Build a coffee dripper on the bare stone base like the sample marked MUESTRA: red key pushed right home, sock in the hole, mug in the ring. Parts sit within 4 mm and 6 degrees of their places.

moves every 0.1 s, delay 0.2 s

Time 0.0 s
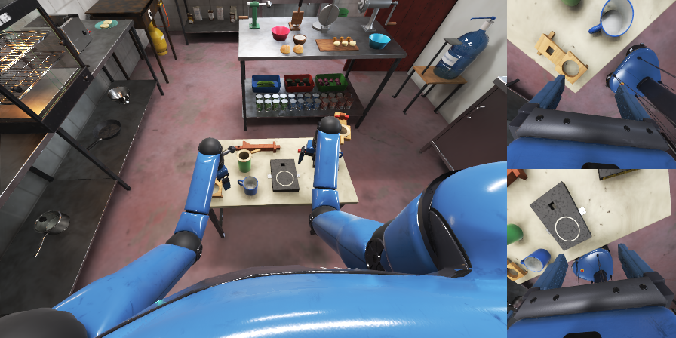C558 R561679368499600502597502474094e552645291 L461687352501600505559504419094e448643271

hold
R497501500501502500500 L495500498501500498500
R492502500503504501500 L487502496502500496500
R483502500506507501500 L475504492504501492500
R474502500510511502500 L462506487505502487468
R469500495513511504500 L455507484507502485500
R469496491515509504500 L453507483508501484500
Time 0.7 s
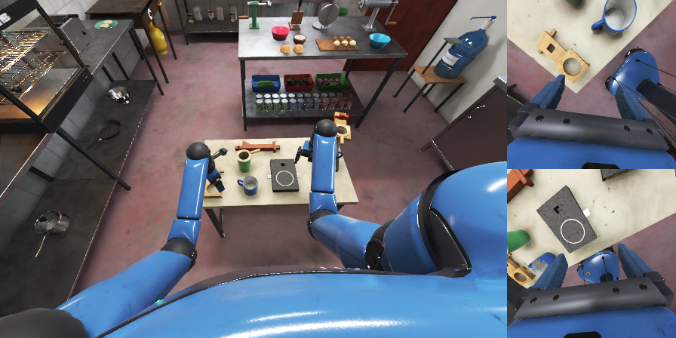C558 R557680368498600507595504468094e550646288 L455688350507599508559503419094e444645266

R471492487517506505500 L453506483508501484500
R473488484518504506500 L453505483507502485500
R475485482518502507500 L455505483507502485500
R475484482518501507500 L456505483507501486500
R476483481518501506500 L462505485506501488500
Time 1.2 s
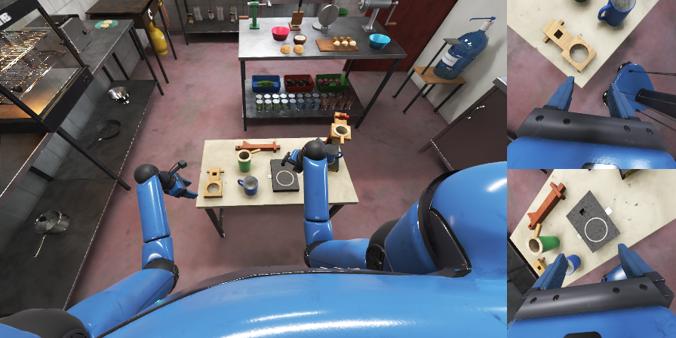C558 R542677363492593536588524458094e547653268 L430691341537591521556497417062e433650254

R476482480518500506500 L470503488505501490500
R477482480518500506500 L479502492503500494500
R478482481517500506500 L489501496502500497500
R482484483515499505500 L497500498
R486487486512499504500
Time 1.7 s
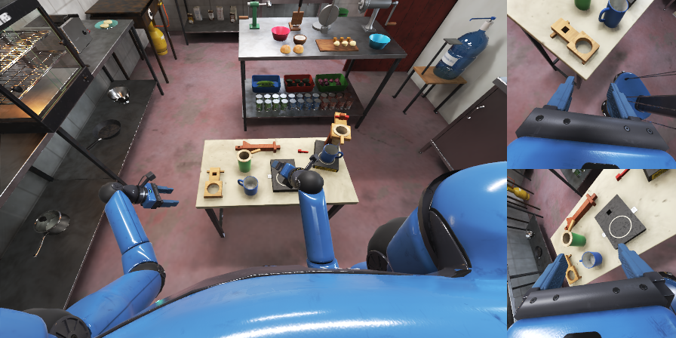C558 R527666351482571568582549470094e549653240 L410693333556577530553494416062e425649251

R491491491508500503500
R494495496505500502500
R497498498
R499500499
hold
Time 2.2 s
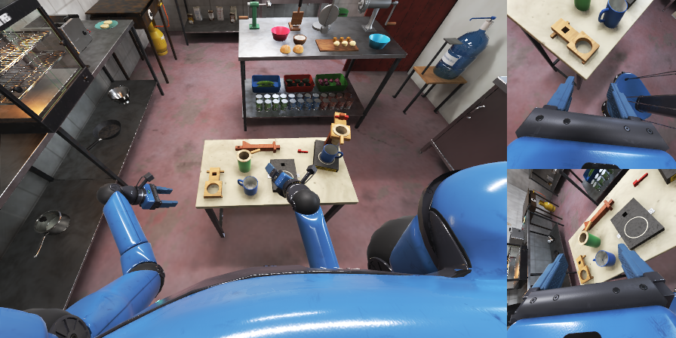C558 R521661346478558579579558480094e554649226 L410693333556577530553494415062e424649251

hold
hold
B501500498
B505499494
B510498489
B514497484
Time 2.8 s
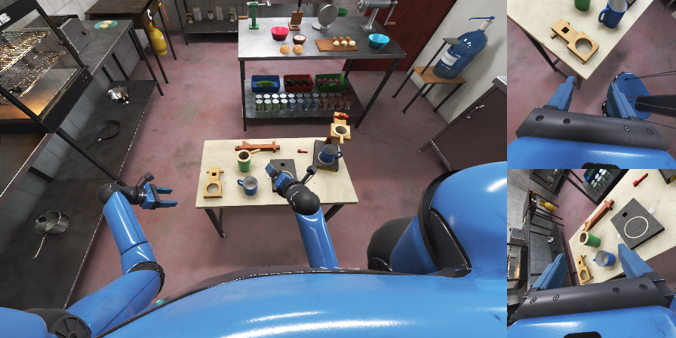C558 R521661345478558579579558480094e555649226 L410693333556577530553494415062e424649251

L500501503 B518496479
B523495474
B527494469
B529493465
B532492462
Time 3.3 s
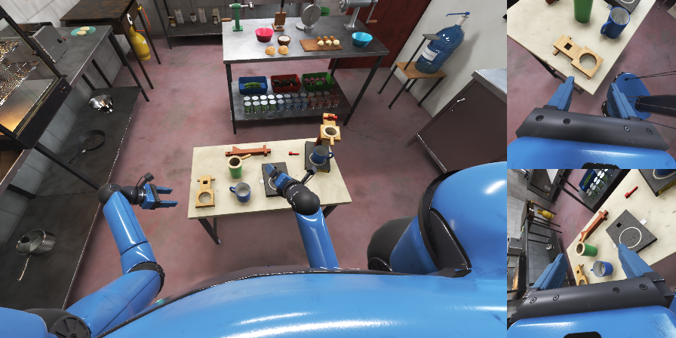C558 R521661345478558579579558480094e555649226 L410693333556577530553494416062e424649252

B535492459
B537491457
B538490455
B539490454
B539491454
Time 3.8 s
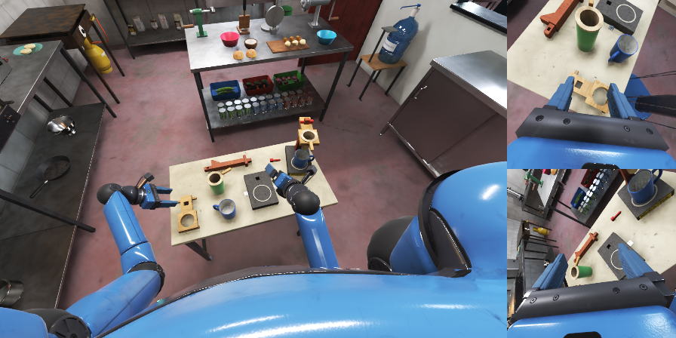C558 R521661345478558579579558480094e555649224 L410693333556577530553494415062e424649248

B538491455
B537491456
B536491457
B535492459
B532493463
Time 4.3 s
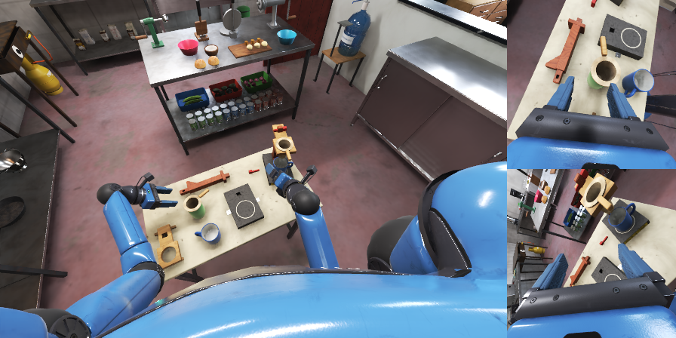C558 R521661345478558579579558480094e555649224 L410694333556577530553494415062e424649248

B529493466
B525494470
B521495475
B517496480
B513497485
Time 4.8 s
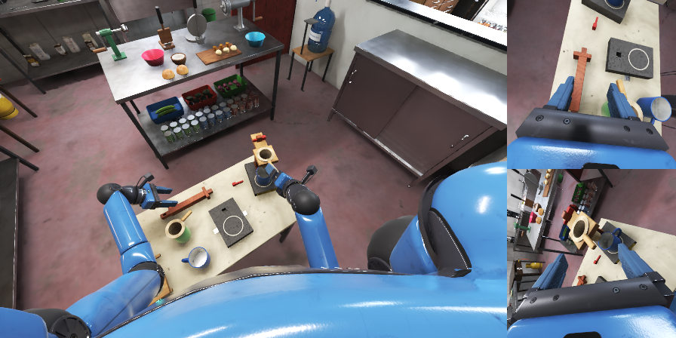C558 R521661345478558579579558480094e555649224 L410694332556577530553494415062e424649248

B509499490
B504500495
hold
hold
hold
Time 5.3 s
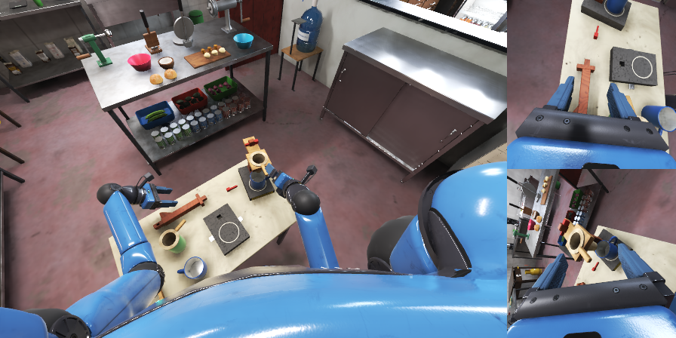C558 R521661345478558579579558480094e555649225 L410694333556577530553494415062e424649250

hold
hold
hold
hold
hold
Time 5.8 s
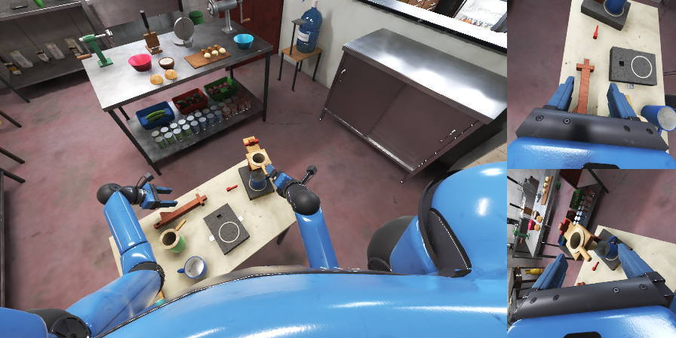C558 R521661345478558579579558480094e555649225 L409693333556577530553494416062e424649251

hold
L498507498501499500500
L496518498502499499500
L494531496503498498500
L490540495504497498500
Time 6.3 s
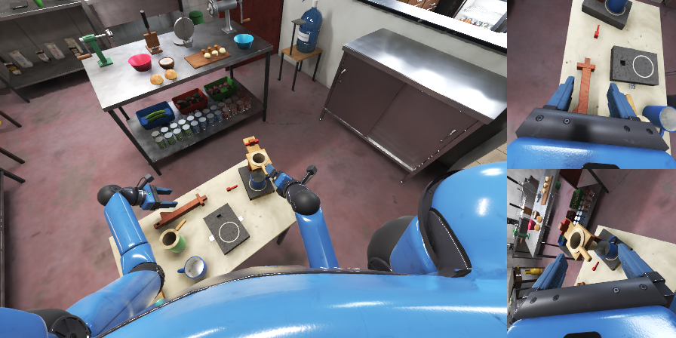C558 R521661345478558579579558480094e555649225 L409696333556577531554495416062e424649251

L490542494505497498500
L491538494505497499500
L493529495503498499500
L495519497502498500500
L498510498
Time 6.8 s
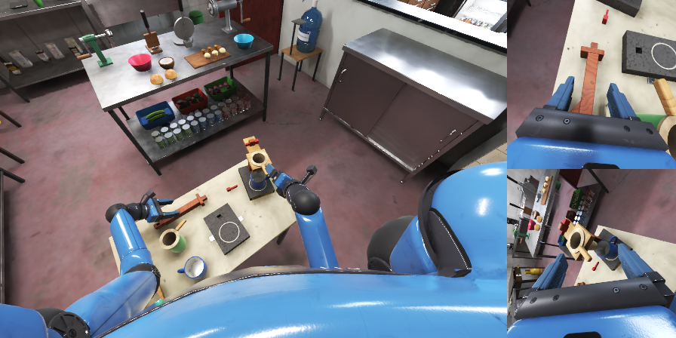C558 R521661345478558579579558480094e555649225 L405717330558571540557499418062e422649250

L500504499
L500501500500500500500
hold
hold
hold
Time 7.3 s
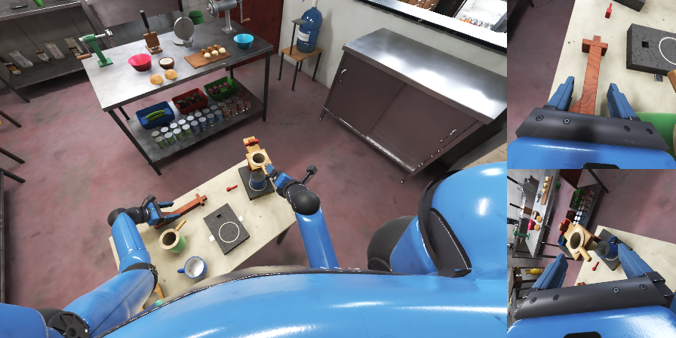C558 R521661345478558579579558480094e555649225 L404721329557571541558500419062e420648251

L504506502
L508513505
L510516507
L510518508
L509517507
L508514506500500500460
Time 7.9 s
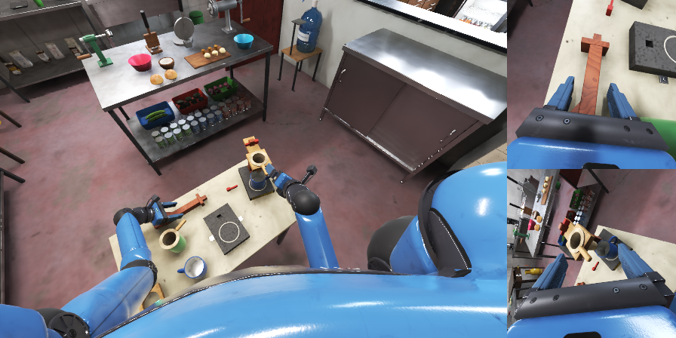C558 R521661345478558579579558480094e555649225 L406726331557571541558500419062e419647253

L505509504500500500460
L502505502500500500460
L501502500
hold
L500500500500500500460
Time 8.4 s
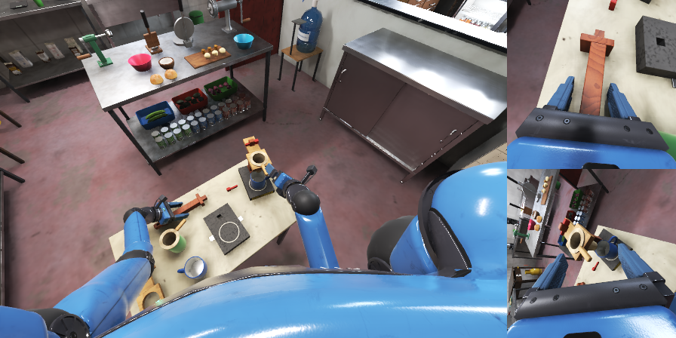C558 R521661345478558579579558480094e555649225 L410732334558571541558500419062e417645259

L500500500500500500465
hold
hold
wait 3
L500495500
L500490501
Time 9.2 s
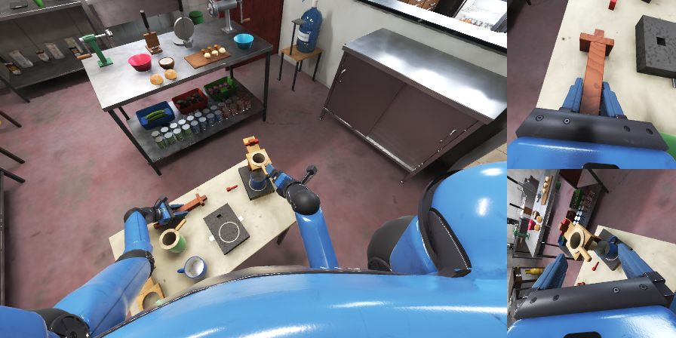C558 R521661345478558579579558480094e555649225 L410732334558571541558500419034e417644259

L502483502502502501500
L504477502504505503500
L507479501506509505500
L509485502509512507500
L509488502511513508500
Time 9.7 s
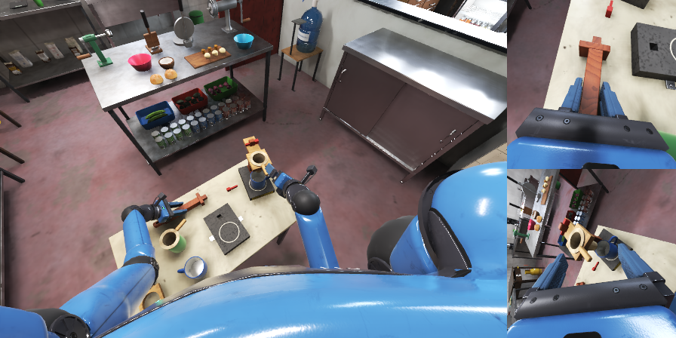C558 R521661345478558579579557480094e555649225 L411727334557571541556502417035e421647254

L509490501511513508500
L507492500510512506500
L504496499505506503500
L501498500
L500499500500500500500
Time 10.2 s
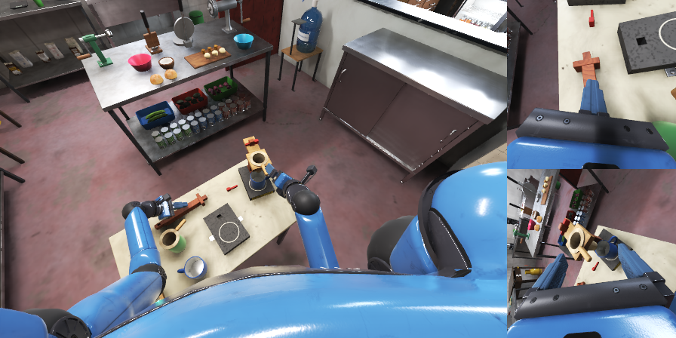C558 R521661345478558579579558480094e555649225 L415719335557571541532526409000e426649250

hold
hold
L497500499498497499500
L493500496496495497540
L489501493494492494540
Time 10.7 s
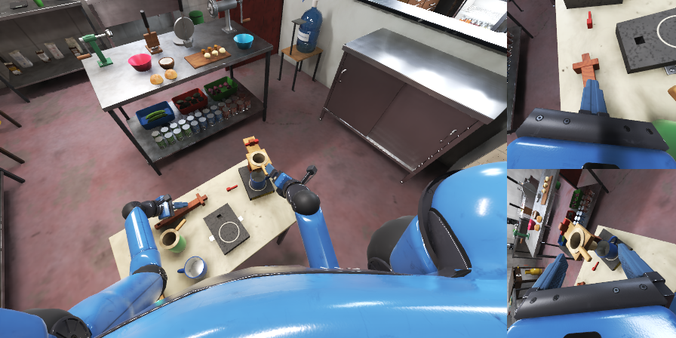C558 R521661345478558579579558480094e555649225 L415719335557572541532527409000e426650250

L485502492492488493540
L483503492490487493540
L484504492491488493540
L487503493493491494539
L491502494494493496500
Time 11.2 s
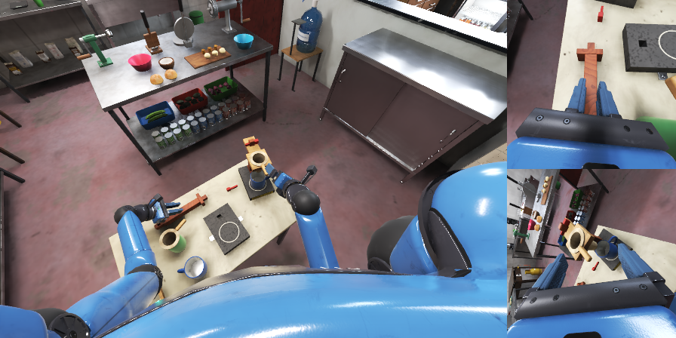C558 R521661345478558579579558480094e555649225 L408720331557571542551509415030e423649250

L494501497496496498500
L498501499499498499500
hold
L500500500500500500500
L500499500
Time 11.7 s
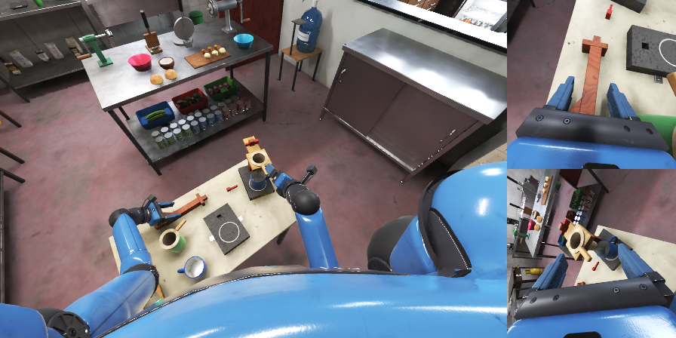C558 R521661345478558579579558480094e555649225 L404721329557570542560500420062e421648250

hold
L501501500
L504507503
L507513505
L510517506
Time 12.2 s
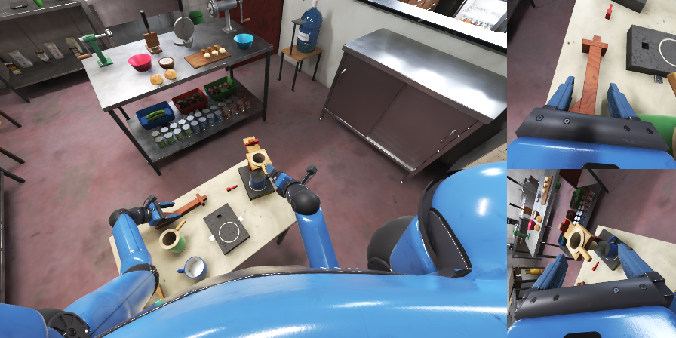C558 R521661345478558579579558480094e555649225 L405721329557571542559500420062e421648250

L511519507
L510516507
L508513506499500500460
L504508504499500500460
L502504501500500501460
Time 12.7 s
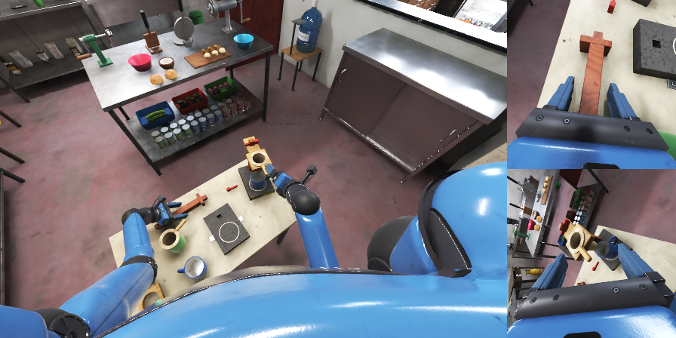C558 R521661345478558579579558480094e555649225 L410731333557570542559500419062e419646255

hold
hold
L500499500500500500460
L500500500500500500463
hold
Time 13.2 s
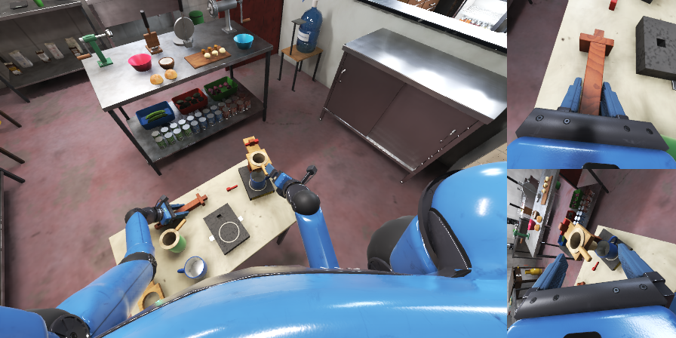C558 R521661345478558579579558480094e555649225 L411732334557571542559500419034e419646257

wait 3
L500495500
L500490501
L502483501502502501500
L505477502504506503500
L508479501507510505500
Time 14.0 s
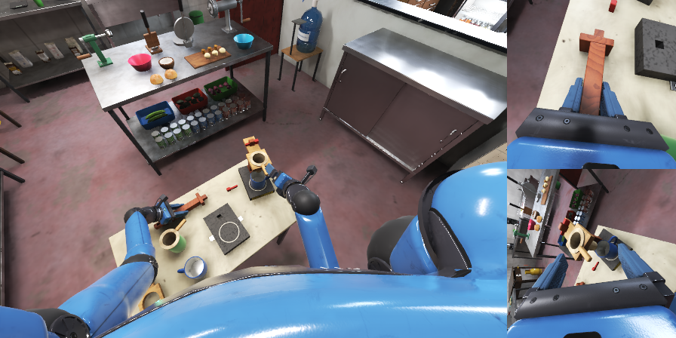C558 R521661345478558579579558480094e555649225 L411730334556571542559500419034e420646256

L509484501509512507500
L509487500510513507500
L509488500511514507500
L509489499511514507500
L508490498511513507500
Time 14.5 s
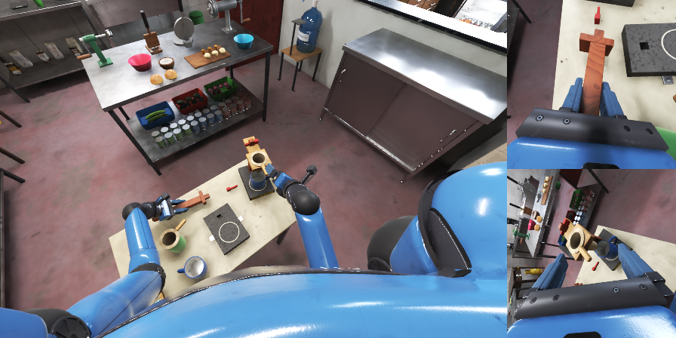C558 R521661345478558579579558480094e555649225 L415721335556572541542517411034e425649250

L509490498511513507500
L509490498511513507500
L509491498511513508500
L508491498511513508500
L508491498511513507500
